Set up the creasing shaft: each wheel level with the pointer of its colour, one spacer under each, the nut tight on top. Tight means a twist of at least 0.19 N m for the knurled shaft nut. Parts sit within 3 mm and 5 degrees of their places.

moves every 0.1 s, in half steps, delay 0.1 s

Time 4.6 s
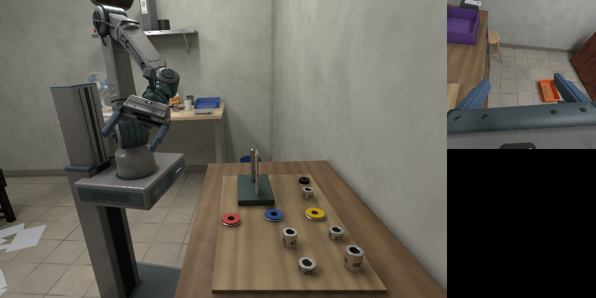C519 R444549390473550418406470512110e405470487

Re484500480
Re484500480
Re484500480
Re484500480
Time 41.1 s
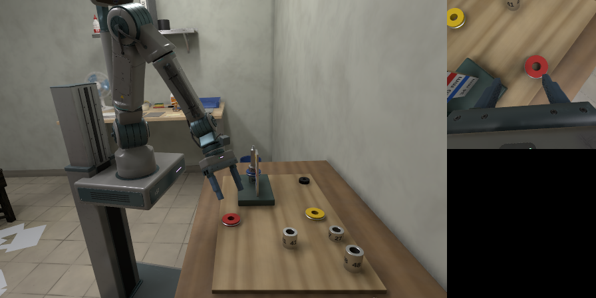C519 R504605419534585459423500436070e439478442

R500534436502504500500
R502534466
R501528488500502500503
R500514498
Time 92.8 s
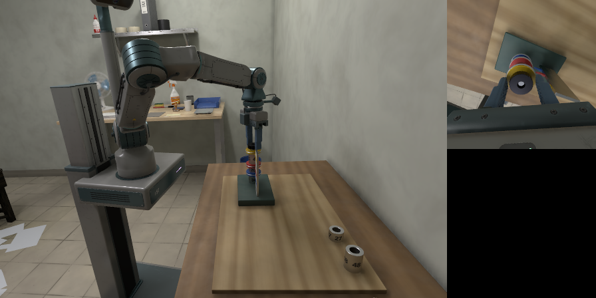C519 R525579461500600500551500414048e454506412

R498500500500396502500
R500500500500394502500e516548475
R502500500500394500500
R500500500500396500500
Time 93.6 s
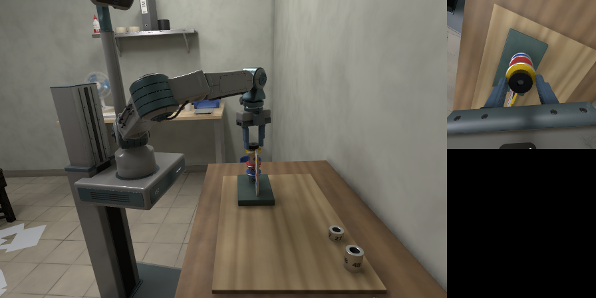C519 R525580461500600500586500551048e460525402

R500500500500402500500
R502500498500438502500
R500500500
hold
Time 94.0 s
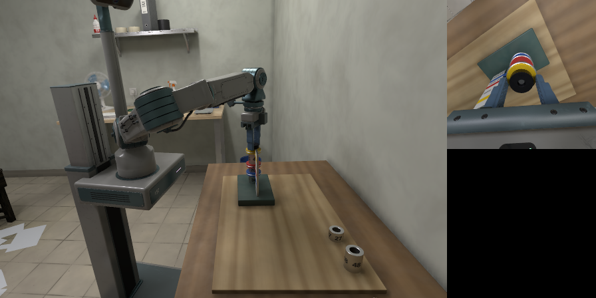C519 R525579461500600500545500589048e462532400

R500500500500500500460
R500500500500500500460
R500500500500500500460
R500500500500500500490
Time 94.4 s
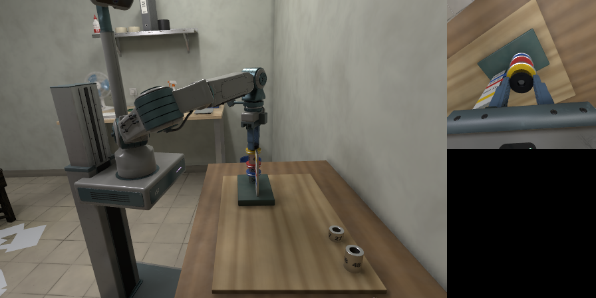C519 R525580461500600500545500589038e462532400

R500500500500508500490
R500500500500544500490
R500500500500582498500e488472506
R500500502500602498500
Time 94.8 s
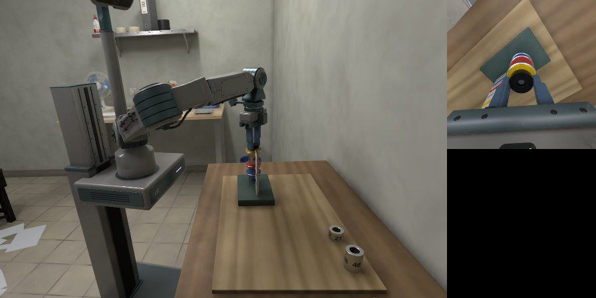C519 R525580461500600500570500571038e461528401

R500500502500606500500e487462511
R500500502500604498500
R502500502500604498500
R502500502500606498500e486458517
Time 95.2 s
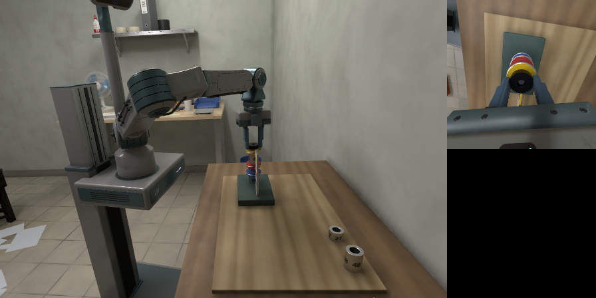C519 R525580461500600500599500511038e459522403

R502500502500606498500
R503500503500604498500
R504500501498604498500e486456526
R504500501498606498500
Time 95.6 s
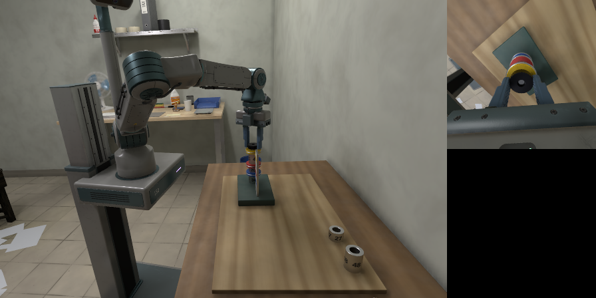C519 R524580461499600500578501437038e456512407

R504500501498606498500
R504500501498606498500
R506500501498606498500e490458537
R506500501498604498500
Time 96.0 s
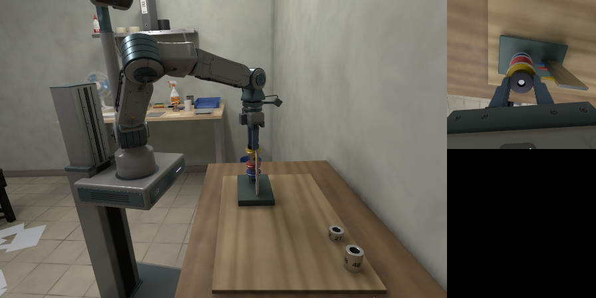C519 R524580461499600500510500401038e453502414

R506500499498604498500
R504500499498606498500
R504500499498606500500
R504500499498604500500e494466546
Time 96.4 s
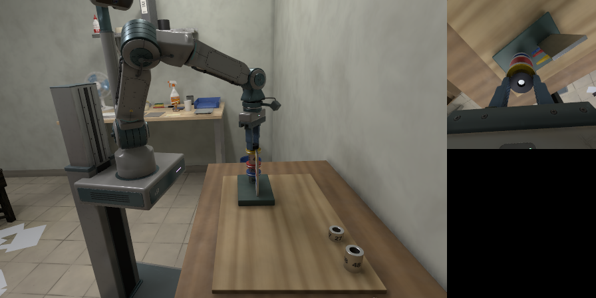C519 R524580462500600500437500422038e450494423

R504500499498604500500
R505500497498606500500
R503500497498606500500
R503500497498604500500
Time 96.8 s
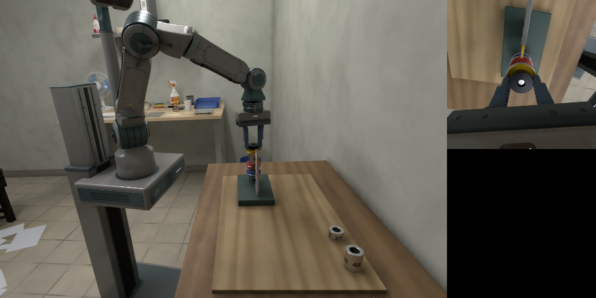C519 R525580462500600500401500489038e449487433

R503500497498604500500e498480538
R503500497500606500500
R500500498500606500500
R500500498498604500500
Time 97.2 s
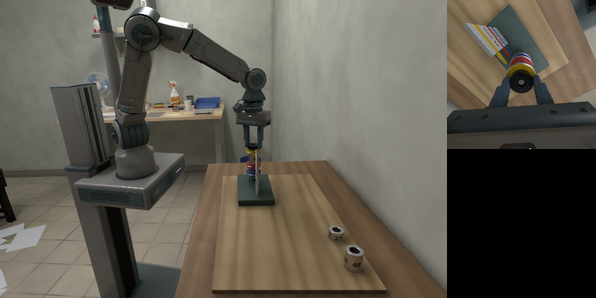C519 R525580462500600500422500563038e448482442

R500498498500598500500
R500498498500562500500
hold
R500498498500504500500
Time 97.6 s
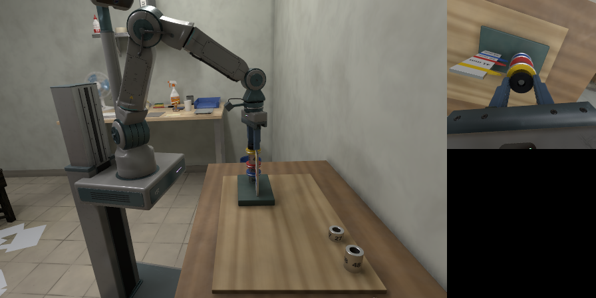C519 R525580461500600500468500595038e448480449

hold
hold
R500498498500498500510
hold
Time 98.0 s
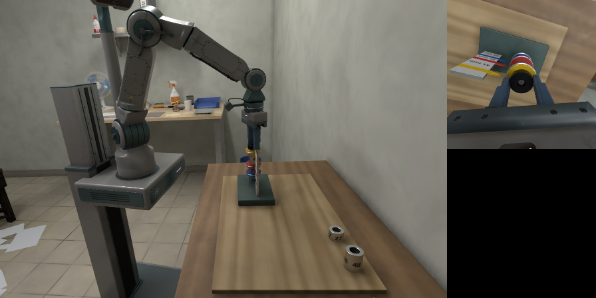C519 R525580461500600500469500595039e448480449

hold
hold
R498500502500492500500
R498500502500454500500
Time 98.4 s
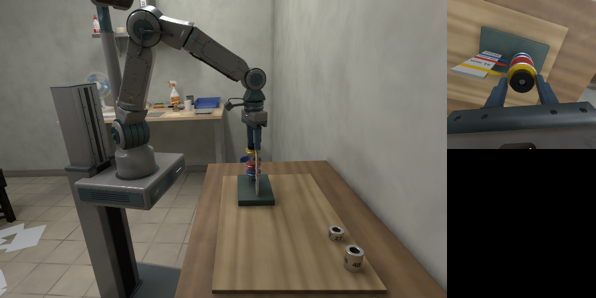C519 R525580461500600500467500595048e448480449

R500500500498412500500
R500502498500392500500
R500502500500388502500e503520451
R500500500500388500500e503526439
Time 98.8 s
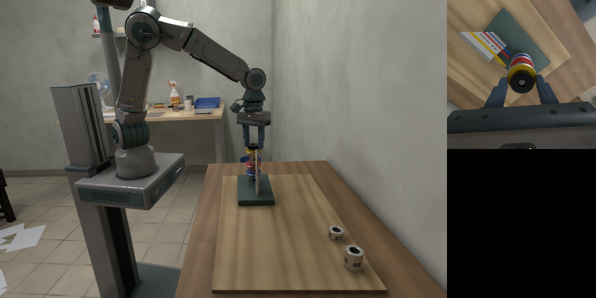C519 R525580461500600500417500556048e448481445

R500500500500390500500
R500500500500390500500e504528448
R500500500500388500500
R500500498500388500500
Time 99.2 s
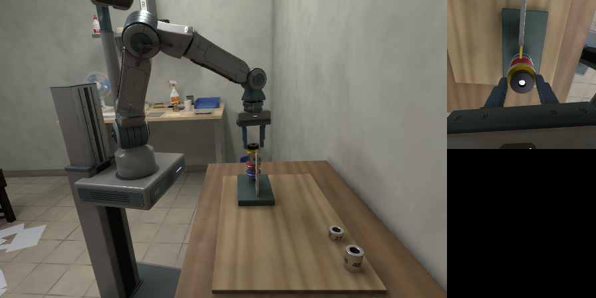C519 R525580461500600500403500477048e449486433

R500500500500388500500e509538449
R500500502500388500500
R500502498500390500500
R498502500498390500500e512546456
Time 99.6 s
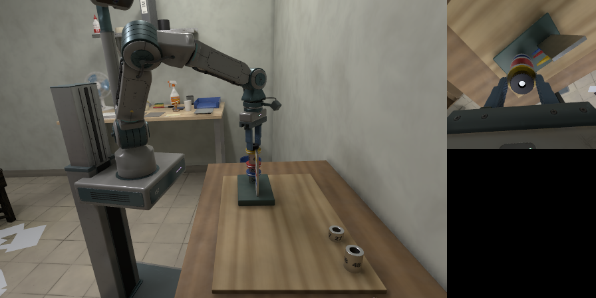C519 R525580461500600500452500412048e451494422

R500500500498388500500e510540463
R500500500500388502500
R500500500500388502500
R500500500500388500500
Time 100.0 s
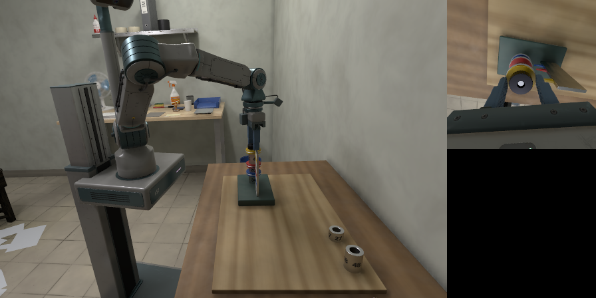C519 R525580461500600500533500405048e453503414

R500500500500388500500
R500500502500390502500
R500502502500390502500e518552473
R500502500500388500500
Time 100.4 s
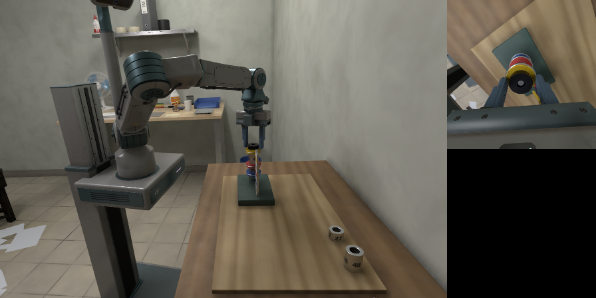C519 R525580461500600500592500460048e456512407

R500500500500388500500
R500500500500388502500e516544483
R500500502500388502500
R500500500500388500500e516546485
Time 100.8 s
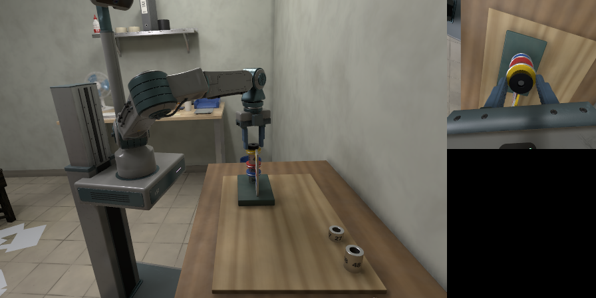C519 R525580461500600500591500542048e459523403

R500500500500388500500
R500502500500388502500e516544491
R500500500500396502500
R500500500500436500500
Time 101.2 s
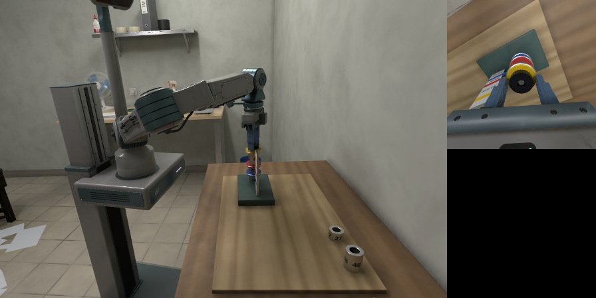C519 R525580461500600500531500595048e463532400

R500500500500476500500
hold
R500500500500500500460
R500500500500502500460
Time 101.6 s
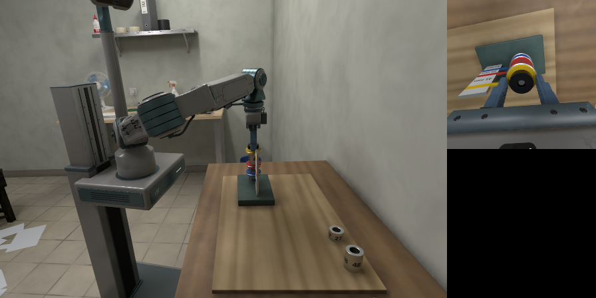C519 R525580461500600500511500599048e464535400

R500498500500502500462
hold
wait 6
R500496500500542500500e496488501
R500498500500584500500
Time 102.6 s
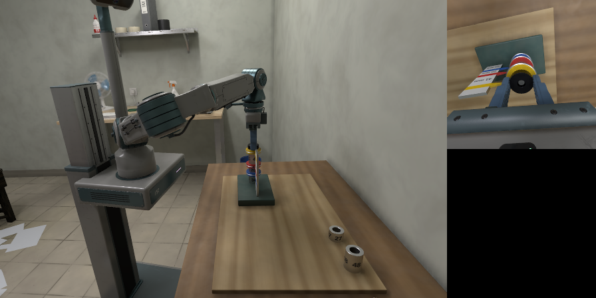C519 R525580461500600500512500599038e463535400

R500498500498602500500e488464508
R500498500498602500500
R500496500500602500500
R500496500500604498500e485460511
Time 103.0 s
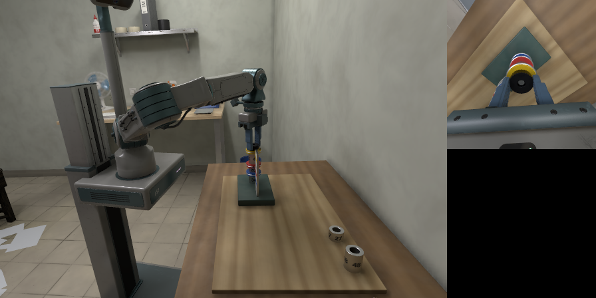C519 R525580461500600500572500569038e461528401

R500496502500604498500
R502496502500602500500
R502496502500602500500e487456520
R502496502500604498500
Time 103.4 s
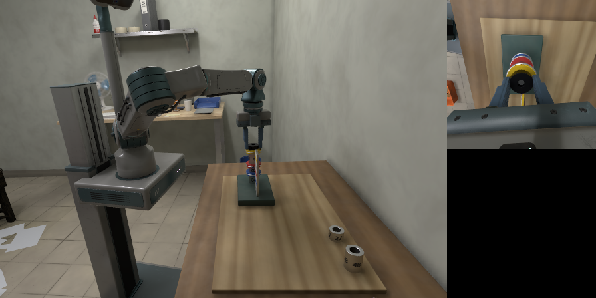C519 R525580461500600500600500500038e458519404

R502496500500604498500e487456524
R502496500498602498500
R504496501498602498500
R504496501500602498500e487456530
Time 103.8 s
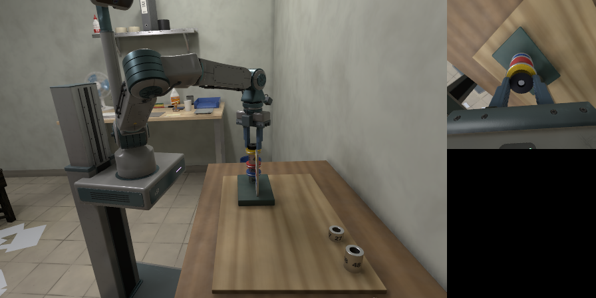C519 R524580461500600500565500424038e454507410

R504496501500604498500
R504496501498604498500
R504496501498602498500e489458539
R504496501500602498500
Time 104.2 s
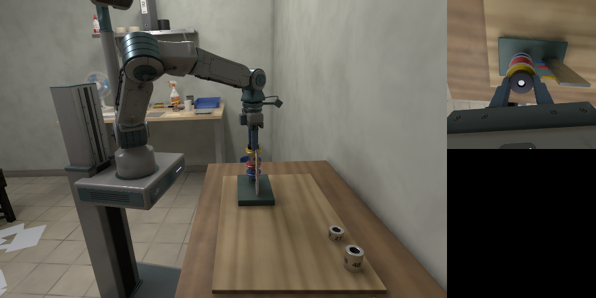C519 R524580461500600500503500400038e452500416

R504496499500602500500
R504496499500602500500
R504496499498604498500
R504496499498604498500e492466547
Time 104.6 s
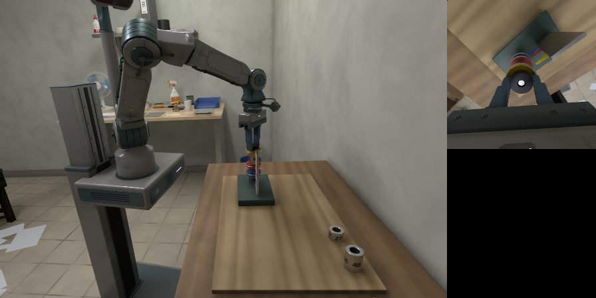C519 R524580461499600501433500425037e450492425

R502496498498602500500
R502496498500600500500
R502496498498590498500
R502496498498578500500
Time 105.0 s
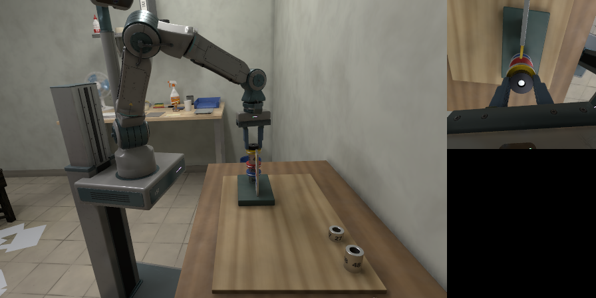C519 R525580462500600500400500492037e449486435

R502496498500572500500
R502496498500570498500e497488524
R500496498500572498500
R500496498500568500500
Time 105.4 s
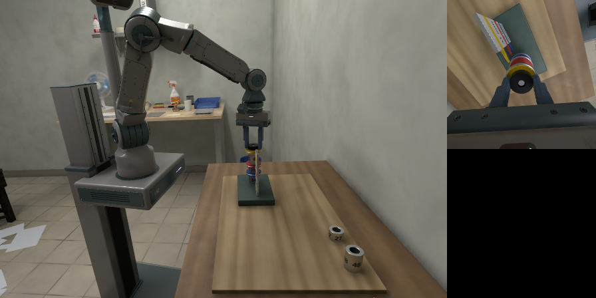C519 R525580461500600500411500545038e449482441

R500496498498544500500
hold
R500498498500504498500
hold
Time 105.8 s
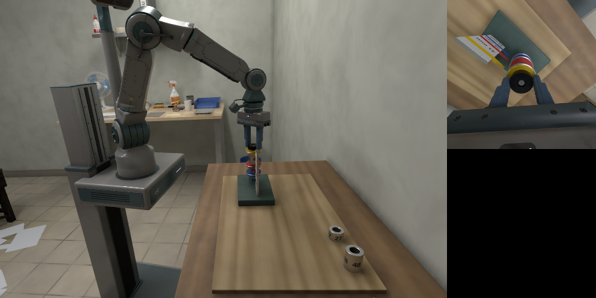C519 R525580461500600500429500571038e448481445

hold
R500498498498500500517
hold
hold
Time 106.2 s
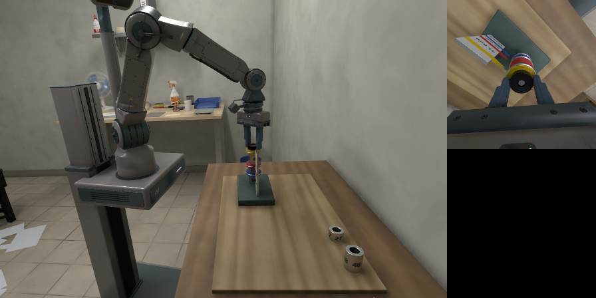C519 R525580461500600500430500571052e448481445

hold
R500500500
R500490502
R500478502
R498458500
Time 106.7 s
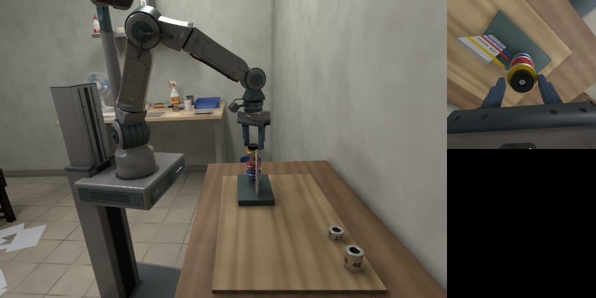C519 R525579461500600500430500571055e448480445

R492440500500500500506
R472432504
R456434506500500500515e439472534
R445450508e436478521
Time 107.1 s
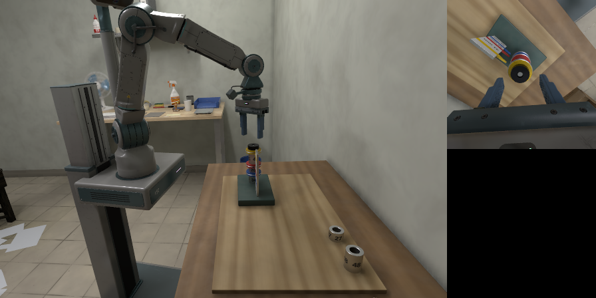C519 R522568461501600500430501571061e441476450

R441468505e439484507
R441476505502500502507e439488497
R441476507e440492493
R443478508500500502503e443498481
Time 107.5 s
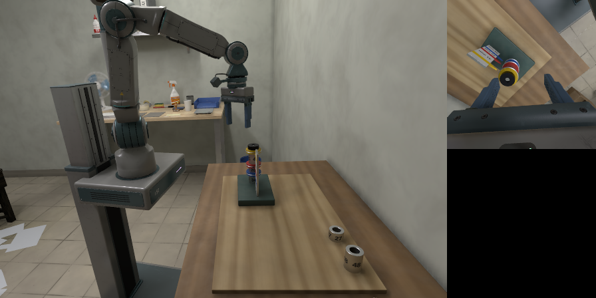C519 R510559463501600500430501571077e427472453

R454482506e454502475
R470488504500500500500e469504481
R485494501e483502492
hold
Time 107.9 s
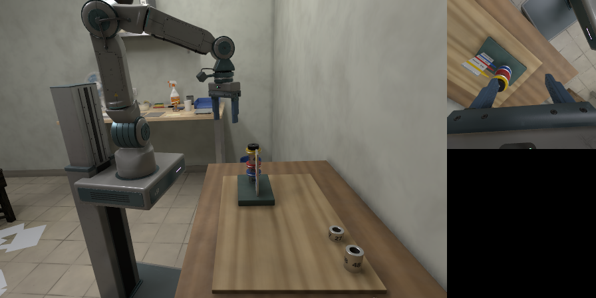C519 R501555464500600499430501571080e417472449

hold
hold
hold
hold
R500502500
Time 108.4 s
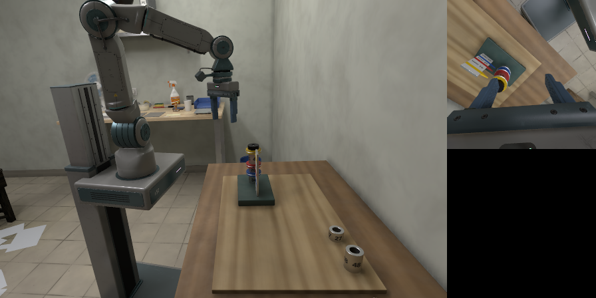C519 R500555464500600499430501571080e417472449

hold
hold
hold
hold
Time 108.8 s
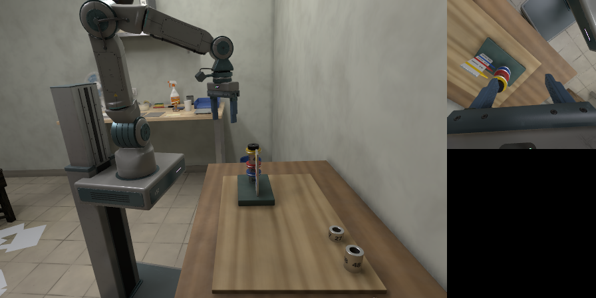C519 R500555464500600499430500571080e417472449

hold
hold
hold
hold
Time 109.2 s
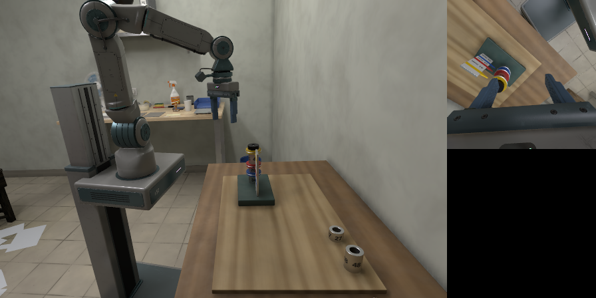C519 R500555464500600499430500571080e417472449

hold
hold
hold
hold
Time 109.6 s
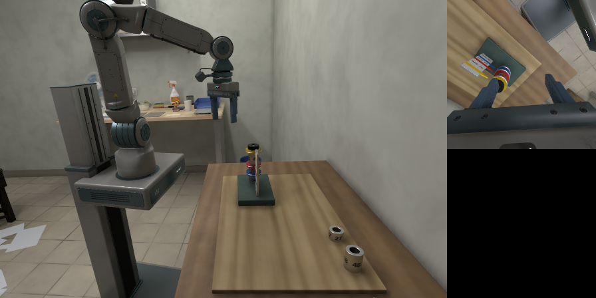C519 R500555464500600499430500571080e417472449

done
